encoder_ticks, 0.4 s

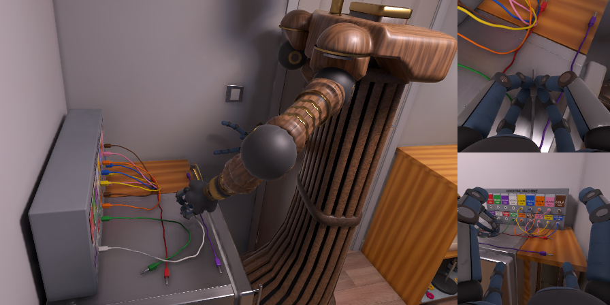R joints 5 -59 10 125 134 -52 3, 318 -180 155, 88 45 17, 44 -59 -68, 195, tips 0 -110 179, 109 0 179, 0 109 179, -109 0 179. L joints 58 89 -146 131 -20 -30 -133, 497 144 55, 46 -55 -70, -23 -83 51, 16, tips 0 16 177, 14 0 176, 2 -20 178, -19 2 178. Torso joints 444. Base. Camera 485 1170 810, -11 -88 -45, -99 7 10
2103,1376,2158,3474,3575,1460,2086,195,0,-110,179,109,0,179,0,109,179,-109,0,179,2709,3059,388,3539,1818,1706,531,16,0,16,177,14,0,176,2,-20,178,-19,2,178,444,0,0,2048

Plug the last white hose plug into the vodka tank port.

2103,1376,2158,3475,3574,1460,2086,195,0,-110,179,109,0,179,0,109,179,-109,0,179,2713,3089,395,3567,1826,1705,538,0,0,12,175,8,0,173,0,-11,173,-11,0,174,444,0,0,2048
